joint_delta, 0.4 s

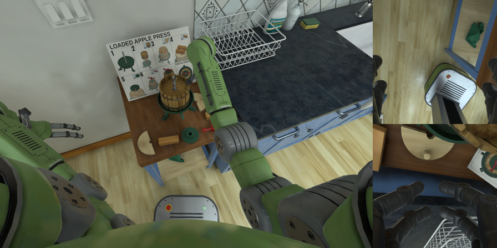R joints -18 14 56 42 22 -114 13, 657 -84 982, 37 -16 -92, 74 64 19, 17, tips 18 -20 145, 18 13 144, -18 13 144, -18 -13 144. L joints 53 -28 88 58 126 151 -172, 342 486 986, 15 -3 -99, 49 -87 10, 126, tips 18 74 147, 18 -74 147, -18 -74 147, -18 74 147. Torso joints 740. Base. Head 0 61. Camera 99 2 1569, 48 0 -88, 1 -100 0

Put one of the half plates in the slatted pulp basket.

R534646370374533537406510t500498502i500508503m500509503r500492503 L500500501499500501499500
